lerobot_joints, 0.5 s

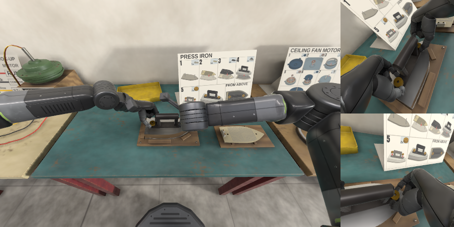R joints 104 28 -97 121 -128 95 -47, 488 -56 72, 16 25 -95, 83 -56 -1, 12, tips 15 28 124, 15 66 125, 7 43 73, -10 40 65, -21 39 58. L joints 111 48 -107 111 93 -40 29, 486 80 73, -19 -22 -96, -77 63 1, 13, tips 15 -28 124, 15 -70 125, 7 -44 73, -10 -40 65, -21 -39 58. Torso joints 178. Base. Head 0 37. Camera 165 0 478, 68 0 -73, 0 -100 0
{"right_j1.pos": 104.0, "right_j2.pos": 28.2, "right_j3.pos": -97.0, "right_j4.pos": 121.4, "right_j5.pos": -127.8, "right_j6.pos": 94.7, "right_j7.pos": -46.6, "right_grip.pos": 12, "right_thumb_x.pos": 15.0, "right_thumb_y.pos": 28.2, "right_thumb_z.pos": 124.3, "right_index_x.pos": 15.3, "right_index_y.pos": 66.3, "right_index_z.pos": 125.2, "right_middle_x.pos": 6.7, "right_middle_y.pos": 43.2, "right_middle_z.pos": 73.4, "right_ring_x.pos": -10.3, "right_ring_y.pos": 40.4, "right_ring_z.pos": 64.9, "right_little_x.pos": -21.2, "right_little_y.pos": 39.3, "right_little_z.pos": 58.4, "left_j1.pos": 111.4, "left_j2.pos": 47.7, "left_j3.pos": -106.9, "left_j4.pos": 110.8, "left_j5.pos": 93.2, "left_j6.pos": -39.7, "left_j7.pos": 28.5, "left_grip.pos": 14, "left_thumb_x.pos": 15.4, "left_thumb_y.pos": -28.5, "left_thumb_z.pos": 124.3, "left_index_x.pos": 15.2, "left_index_y.pos": -70.1, "left_index_z.pos": 125.1, "left_middle_x.pos": 6.7, "left_middle_y.pos": -43.5, "left_middle_z.pos": 72.8, "left_ring_x.pos": -9.7, "left_ring_y.pos": -39.9, "left_ring_z.pos": 65.1, "left_little_x.pos": -21.0, "left_little_y.pos": -38.6, "left_little_z.pos": 58.4, "t1.pos": 177.8, "forward.pos": 0.0, "left.pos": 0.0, "turn_left.pos": 0.0, "pan.pos": 0.0, "tilt.pos": 37.2}

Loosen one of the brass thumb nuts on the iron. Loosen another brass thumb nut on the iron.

{"right_j1.pos": 106.6, "right_j2.pos": 34.3, "right_j3.pos": -100.6, "right_j4.pos": 123.3, "right_j5.pos": -129.3, "right_j6.pos": 79.9, "right_j7.pos": -61.1, "right_grip.pos": 0, "right_thumb_x.pos": 16.1, "right_thumb_y.pos": 41.5, "right_thumb_z.pos": 121.1, "right_index_x.pos": 16.8, "right_index_y.pos": 54.8, "right_index_z.pos": 122.1, "right_middle_x.pos": 6.7, "right_middle_y.pos": 43.5, "right_middle_z.pos": 71.4, "right_ring_x.pos": -10.3, "right_ring_y.pos": 40.5, "right_ring_z.pos": 62.7, "right_little_x.pos": -21.3, "right_little_y.pos": 39.3, "right_little_z.pos": 57.1, "left_j1.pos": 113.5, "left_j2.pos": 47.6, "left_j3.pos": -109.9, "left_j4.pos": 114.5, "left_j5.pos": 81.6, "left_j6.pos": -39.1, "left_j7.pos": 47.0, "left_grip.pos": 0, "left_thumb_x.pos": 16.4, "left_thumb_y.pos": -41.5, "left_thumb_z.pos": 120.9, "left_index_x.pos": 17.3, "left_index_y.pos": -55.3, "left_index_z.pos": 122.0, "left_middle_x.pos": 6.7, "left_middle_y.pos": -43.8, "left_middle_z.pos": 69.4, "left_ring_x.pos": -9.7, "left_ring_y.pos": -40.3, "left_ring_z.pos": 61.7, "left_little_x.pos": -20.5, "left_little_y.pos": -38.7, "left_little_z.pos": 55.9, "t1.pos": 179.5, "forward.pos": 0.0, "left.pos": 0.1, "turn_left.pos": 0.0, "pan.pos": 0.0, "tilt.pos": 37.2}
